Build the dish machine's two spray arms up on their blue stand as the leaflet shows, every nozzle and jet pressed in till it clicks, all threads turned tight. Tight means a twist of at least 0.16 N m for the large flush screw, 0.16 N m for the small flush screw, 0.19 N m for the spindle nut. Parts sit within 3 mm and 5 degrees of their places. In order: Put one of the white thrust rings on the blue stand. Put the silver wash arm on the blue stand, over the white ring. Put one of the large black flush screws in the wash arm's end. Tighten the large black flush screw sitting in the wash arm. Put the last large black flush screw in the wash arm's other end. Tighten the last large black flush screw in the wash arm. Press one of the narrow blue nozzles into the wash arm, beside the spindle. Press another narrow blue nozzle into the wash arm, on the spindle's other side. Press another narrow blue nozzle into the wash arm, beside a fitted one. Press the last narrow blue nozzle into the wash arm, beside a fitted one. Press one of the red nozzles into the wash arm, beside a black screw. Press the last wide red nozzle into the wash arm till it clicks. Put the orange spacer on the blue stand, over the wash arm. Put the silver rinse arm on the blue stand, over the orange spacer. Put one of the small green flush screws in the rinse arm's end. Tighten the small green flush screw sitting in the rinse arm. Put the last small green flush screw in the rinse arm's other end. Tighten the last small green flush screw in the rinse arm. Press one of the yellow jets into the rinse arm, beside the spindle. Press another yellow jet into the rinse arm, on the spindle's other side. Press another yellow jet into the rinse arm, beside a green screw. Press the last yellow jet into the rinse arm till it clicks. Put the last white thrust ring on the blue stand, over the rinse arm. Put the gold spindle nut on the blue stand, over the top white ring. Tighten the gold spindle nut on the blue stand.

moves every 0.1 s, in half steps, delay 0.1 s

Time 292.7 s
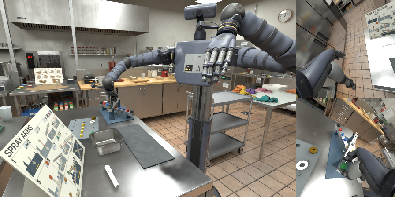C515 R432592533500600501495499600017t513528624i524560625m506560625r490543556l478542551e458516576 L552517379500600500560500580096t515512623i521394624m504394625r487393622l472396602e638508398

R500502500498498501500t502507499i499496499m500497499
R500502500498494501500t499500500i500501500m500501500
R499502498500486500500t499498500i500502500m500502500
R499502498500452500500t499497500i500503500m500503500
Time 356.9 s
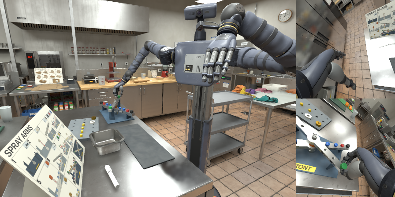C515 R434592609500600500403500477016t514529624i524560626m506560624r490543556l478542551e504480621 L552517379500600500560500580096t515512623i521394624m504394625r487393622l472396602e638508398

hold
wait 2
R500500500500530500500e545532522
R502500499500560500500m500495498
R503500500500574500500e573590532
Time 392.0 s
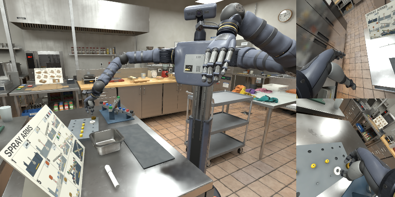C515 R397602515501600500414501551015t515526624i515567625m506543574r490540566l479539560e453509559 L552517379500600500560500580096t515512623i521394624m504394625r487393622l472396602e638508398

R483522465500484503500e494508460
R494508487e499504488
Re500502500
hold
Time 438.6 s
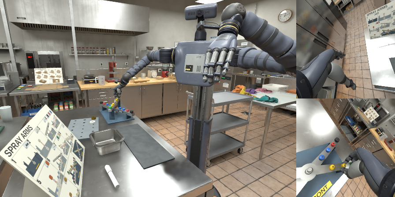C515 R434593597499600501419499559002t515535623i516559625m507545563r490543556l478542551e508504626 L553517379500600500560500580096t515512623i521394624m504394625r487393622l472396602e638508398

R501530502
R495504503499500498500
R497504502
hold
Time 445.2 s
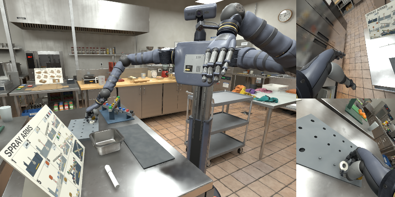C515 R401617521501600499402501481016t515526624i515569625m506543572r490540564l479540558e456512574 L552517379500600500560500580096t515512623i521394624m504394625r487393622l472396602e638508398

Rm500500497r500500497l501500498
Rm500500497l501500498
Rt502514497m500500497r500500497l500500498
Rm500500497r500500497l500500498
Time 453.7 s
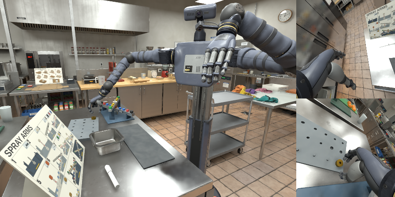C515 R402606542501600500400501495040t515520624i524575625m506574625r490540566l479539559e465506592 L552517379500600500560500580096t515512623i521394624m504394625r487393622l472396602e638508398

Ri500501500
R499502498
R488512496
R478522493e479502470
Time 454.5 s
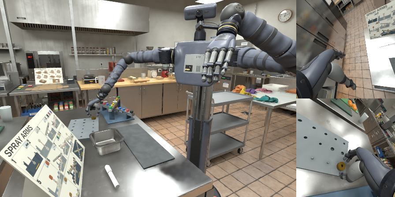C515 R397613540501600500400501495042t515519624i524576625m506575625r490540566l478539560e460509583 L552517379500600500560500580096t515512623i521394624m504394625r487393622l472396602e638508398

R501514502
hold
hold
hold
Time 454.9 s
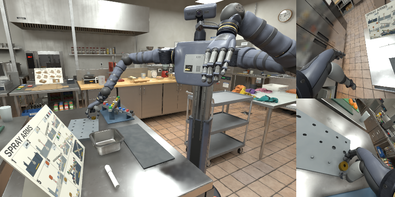C515 R397616540501600500400501495042t515519624i524576625m506575625r490540566l478539560e460510582 L552517379500600500560500580096t515512623i521394624m504394625r487393622l472396602e638508398

R499500498t500503500i500496500m500496500
Rt500504500
Ri500496500m500496500
Rt500504500i500496500m500496500
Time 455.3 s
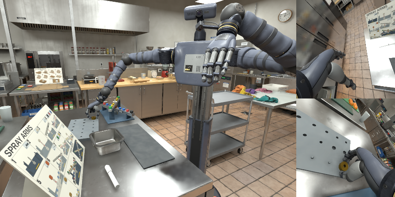C515 R397616540501600500400501495035t515522624i524572625m506572625r490540566l478539560e459510582 L552517379500600500560500580096t515512623i521394624m504394625r487393622l472396602e638508398

R500500500i500496500m500496500
Rt500503500i500496500m500496500
Rt500503500i500496500m500496500
Rt500499500i500496500m500496500
Rt500501500i500499500m500499500
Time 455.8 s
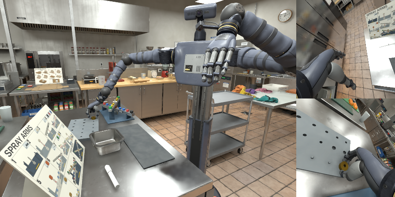C515 R397616540501600500400501495028t515523624i524566625m506566625r490540566l478539560e459510582 L552517379500600500560500580096t515512623i521394624m504394625r487393622l472396602e638508398

Rt500508498i499498499m500497499r500500498l501501499
Rt501516497i499496499m500496498r500500497l501500497
Rt501518495i499494498m500494497
Rt501517496i499492498m500492497r500500497l501500497
Ri499491498m500491497r500500497l501500497
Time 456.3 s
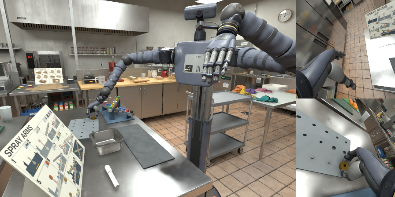C515 R397616540501600500400501495025t516527624i523567625m506567625r490540563l479539557e459510582 L552517379500600500560500580096t515512623i521394624m504394625r487393622l472396602e638508398

R501488502
R501466502r500500497l500500498
R509446509500496500500r500500497l500500498
R527434525500490500500
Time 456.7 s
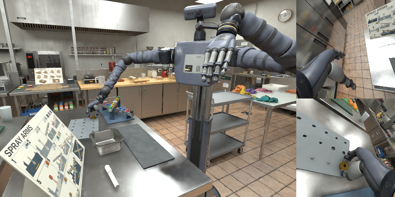C515 R397612540501600500400501494025t516526624i524566625m506567625r491540560l479539554e462507587 L552517379500600500560500580096t515512623i521394624m504394625r487393622l472396602e638508398

R542428539500484500500r500501497l500501498
R549428546500480500500
R553430548497480500500
R553432548497480500500
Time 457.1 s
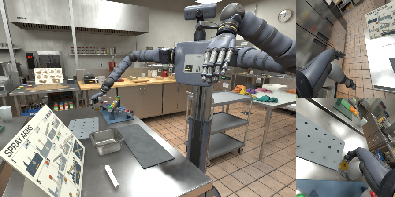C515 R407594550501600500402501480025t516526624i524566625m506567625r491541557l479540552e476502606 L552517379500600500560500580096t515512623i521394624m504394625r487393622l472396602e638508398

R553434548500480500500r499501499l500501499
R553432548500480500500
R553432548499478498500
R553432548499478498500e577450534
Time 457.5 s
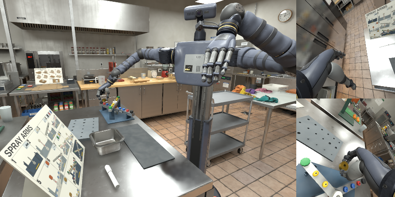C515 R419580561501600500406500465025t516526624i524566625m506567625r490542556l478541551e493494619 L552517379500600500560500580096t515512623i521394624m504394625r487393622l472396602e638508398

R553432548499480498500r500502499l500501500e576448525
R552432547499480498500e577448519
R547438543500482500500e574462514
R540450536500486500500e565482513
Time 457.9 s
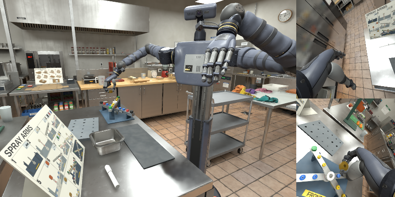C515 R429565572500600500412500452025t516526624i524566625m507567625r490543556l478542551e511484624 L552517379500600500560500580096t515512623i521394624m504394625r487393622l472396602e638508398

R527466525499490498500
R511484512499494498500
hold
R498500501
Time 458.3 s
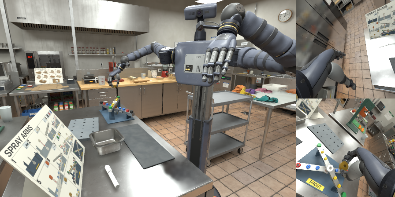C515 R433561575501600500415500448025t516526624i524566625m507567625r490543556l478542551e517484626 L552517379500600500560500580096t515512623i521394624m504394625r487393622l472396602e638508398

hold
R502502499 L502504499
R502514499e499514498 L503514500e500516500
R500530500e500532500 L503530500e500532500
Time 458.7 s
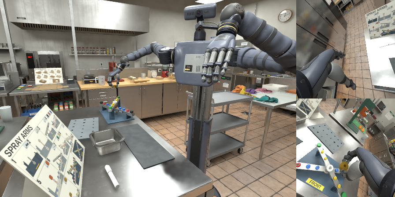C515 R433561575501600500415501448025t516526624i524566625m507567625r490543556l478542551e517485626 L552518379500600500560500580096t515512623i521394624m504394625r487393622l472396602e638509398

R500544500e498542501 L500544500e500542500
R500546500e497536500 L497548500e503542500
R500544500e497538500 L499546498e503540500
R500536500e500538500 L502538499e500538500
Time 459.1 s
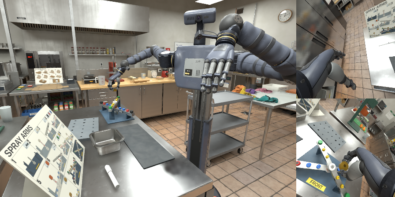C515 R433571575501600500415501448025t516526624i524566625m506567625r490543556l478542551e516493626 L552528379500600500560500580096t515512623i521394624m504394625r487393622l472396602e638519398

R502534499e500538500 L503536500e500538500
R502536499e500536500 L501536502e500538500
R500532500e502534499 L500532500e499534498
R500518500e504530499 L500518500e496526498
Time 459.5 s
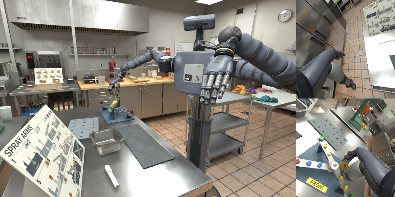C515 R433580575501600500415501448025t516526624i524566625m507567625r490543556l478542551e516501626 L552537379500600500560500580096t515512623i521394624m504394625r487393622l472396602e638527398

hold
hold
hold
hold
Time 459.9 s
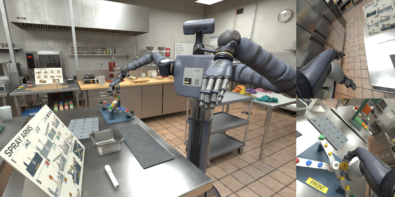C515 R433580575501600500415501448025t516526624i524566625m507567625r490543556l478542551e517503626 L552537379500600500560500580096t515512623i521394624m504394625r487393622l472396602e638528398

hold
R499502498
R501504494
R501506492
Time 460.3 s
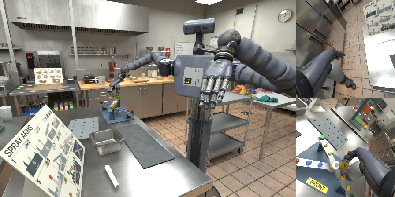C515 R433581575501600500415501448025t516526624i524566625m506567625r490543556l478542551e516503626 L552537379500600500560500580096t515512623i521394624m504394625r487393622l472396602e638528398

R500506490
R499506491
R500508493
R501508492
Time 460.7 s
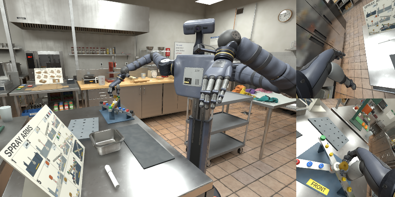C515 R433582573501600500415501448025t516526624i524566625m507567625r490543556l478542551e515503625 L552537379500600500560500580096t515512623i521394624m504394625r487393622l472396602e638528398

R501506492
R500506493
R501508494
R502510496
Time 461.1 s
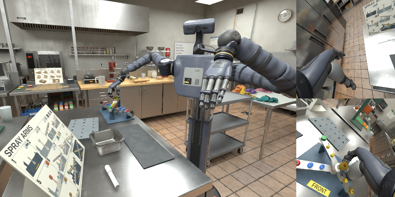C515 R433584571501600500415501448025t516526624i524566625m507567625r490543556l478542551e513503625 L552537379500600500560500580096t515512623i521394624m504394625r487393622l472396602e638528398

R500510497
R499510498
R500510500
R500510500
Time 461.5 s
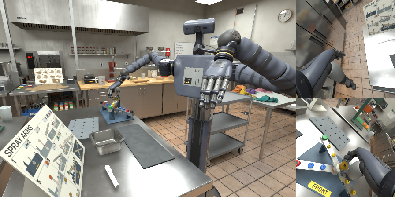C515 R433587571501600500415501448025t516526624i524566625m507567625r490543556l478542551e512503624 L552537379500600500560500580096t515512623i521394624m504394625r487393622l472396602e638528398

R500510500
R501510502
R501510502
R500500500
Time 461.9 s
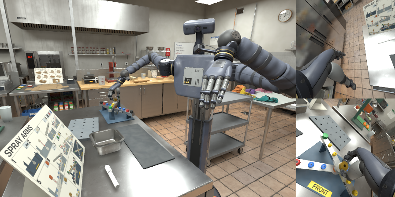C515 R433589571501600500415500448025t516526624i524566625m507566625r490543556l478542551e511504624 L552537379500600500560500580096t515512623i521394624m504394625r487393622l472396602e638528398

hold
hold
hold
hold
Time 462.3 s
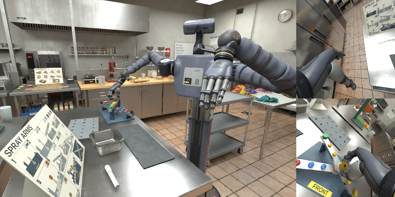C515 R433588571501600500415501448025t515526624i524566625m507566625r490543556l478542551e511503624 L552537379500600500560500580096t515512623i521394624m504394625r487393622l472396602e638528398

hold
hold
R501500502500520500500e504508502
R500500500502542499500
R500500500502550499500e506532508
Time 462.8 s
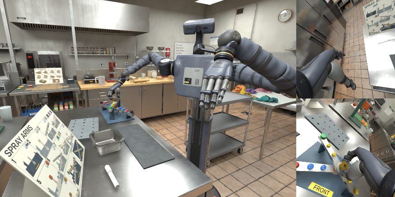C515 R433588571501600500408501461025t515526624i524566625m507567625r490543556l478542551e512505625 L552537379500600500560500580096t515512623i521394624m504394625r487393622l472396602e638528398

R500502500500556500500
R500502500500574500500
R500502500502592499500
R499502498502598499500e435540484
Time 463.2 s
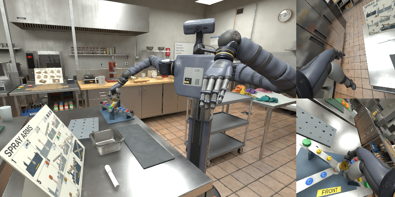C515 R433589571501600499401502515025t515526624i524566625m507567625r490543556l478542551e508515625 L552537379500600500560500580096t515512623i521394624m504394625r487393622l472396602e638528398

R499500498502600499500
R499502498502600499500
R497502500502600499500
R500500500502600499500e415524452
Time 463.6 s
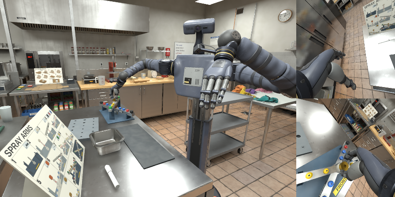C515 R433589571500600499438501578025t514526624i524565625m507566625r490543556l478542551e491520618 L552537379500600500560500580096t515512623i521394624m504394625r487393622l472396602e638528398

R500502500502600496500
R497502500502598496500t504517496i499493498
R499500498500590497500
R499500498502554499500
